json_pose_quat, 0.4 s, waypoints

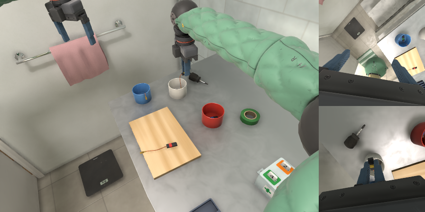R 957 -59 104, -1 0 -100, -78 -63 1, 12. L 825 284 270, 0 0 -100, 0 -100 0, 110. Camera 374 -254 542, 61 35 -71, 40 -91 -12
{"right": {"position": [0.957, -0.059, 0.104], "rotation": [0.002, 0.902, -0.433, -0.002], "gripper": 0.012}, "left": {"position": [0.825, 0.284, 0.270], "rotation": [0.000, -1.000, 0.000, 0.001], "gripper": 0.110}}

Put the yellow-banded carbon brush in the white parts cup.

{"right": {"position": [0.937, -0.034, 0.065], "rotation": [0.001, 0.902, -0.433, -0.001], "gripper": 0.000}, "left": {"position": [0.824, 0.284, 0.271]}}
